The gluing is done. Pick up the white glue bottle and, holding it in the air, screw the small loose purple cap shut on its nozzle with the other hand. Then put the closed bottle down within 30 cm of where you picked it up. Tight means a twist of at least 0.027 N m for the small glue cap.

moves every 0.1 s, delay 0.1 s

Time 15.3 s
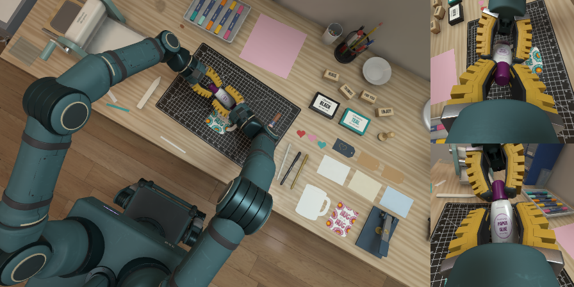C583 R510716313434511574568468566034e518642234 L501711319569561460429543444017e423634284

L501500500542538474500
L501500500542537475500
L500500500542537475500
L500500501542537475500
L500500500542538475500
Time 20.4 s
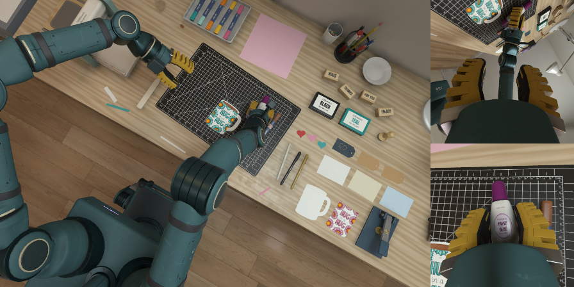C583 R546741308530572563590500457034e495637244 L479690320569560460572445543046e386628289

hold
hold
hold
hold
hold
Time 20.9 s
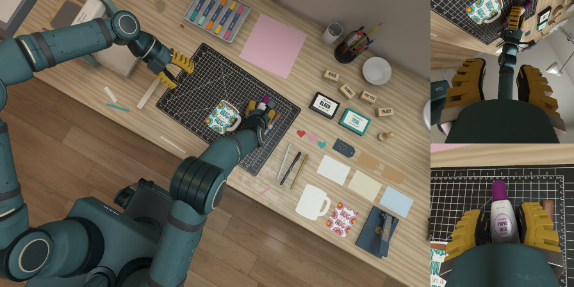C583 R546741308530572562590500457048e495637244 L479690320569560460572446543046e386628289

hold
R500495499
R499489498500500500527
R498480495
R496472492
R494465488
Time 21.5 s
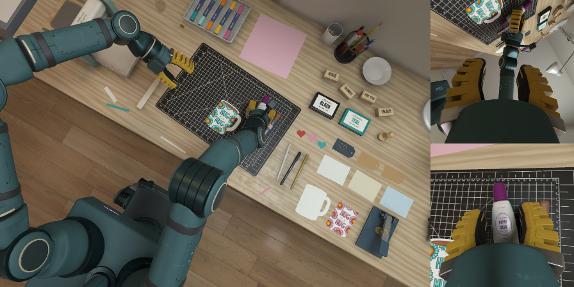C583 R545737307530572562590500457048e494633243 L479690320569560460572446543046e386628289

R492460483
R490457480
R489460480
R491469484
R494480489
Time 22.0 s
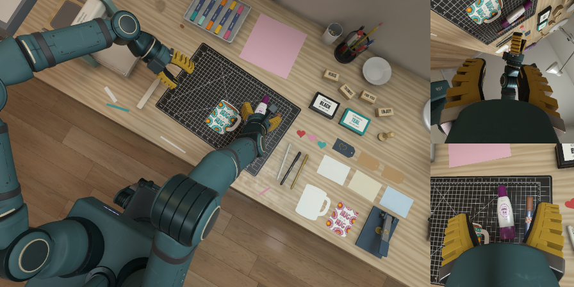C583 R541717298530572563590500457075e490614234 L479690320569560460572445543046e386628289

R498490495
hold
R500500500
hold
hold
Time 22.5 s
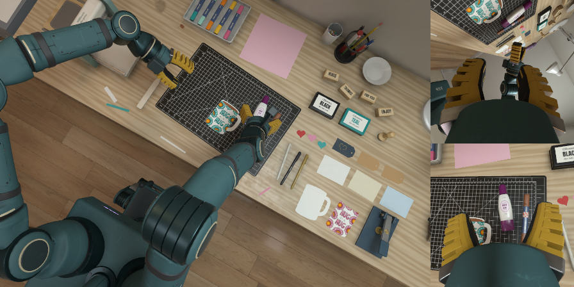C583 R540712296530572562590500457075e489608230 L479690320569560460572446543046e386628289

hold
hold
hold
hold
hold
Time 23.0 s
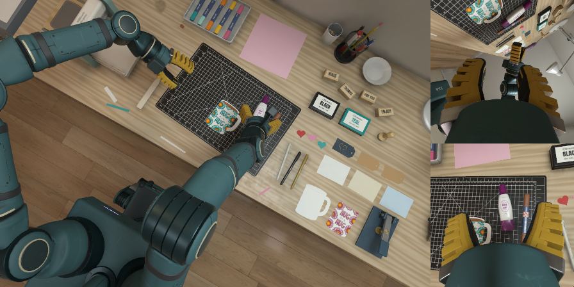C583 R540712296530572562590500457075e489608230 L479690320569560460572445543046e386628289

hold
hold
hold
hold
hold
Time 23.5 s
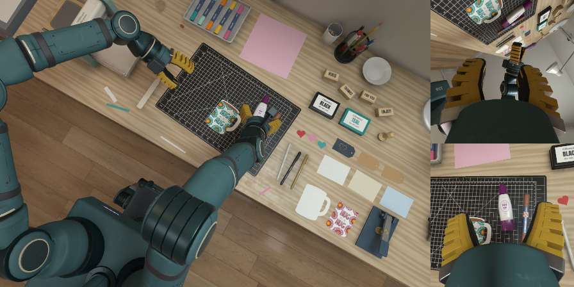C583 R540712295530572562590500457075e489608230 L479690320569560460572445543046e386628289

done
